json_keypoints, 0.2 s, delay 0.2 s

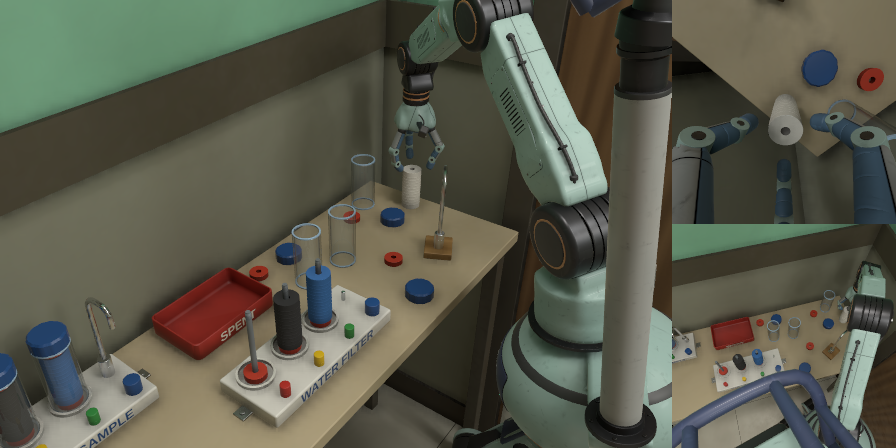R 320 -445 942, -1 0 -100, 99 -11 -1, 65, tips 0 -40 147, 35 20 147, -35 20 147. Base. Camera 66 868 1619, 27 -80 -54, -95 -31 -2
{"arm": {"points": [320.7, -445.1, 1061.7, 277.7, -440.5, 942.0, 361.6, -450.0, 941.3], "thumb": [0.0, -39.9, 146.9], "index": [35.0, 20.1, 146.5], "middle": [-35.0, 20.3, 146.8]}, "base": [0.0, 0.0, 0.000]}

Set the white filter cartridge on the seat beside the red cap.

{"arm": {"points": [321.1, -444.2, 1031.6, 288.1, -441.0, 911.5, 354.8, -448.5, 911.7], "thumb": [0.0, -29.3, 146.9], "index": [28.3, 16.6, 146.5], "middle": [-26.5, 15.2, 146.8]}}
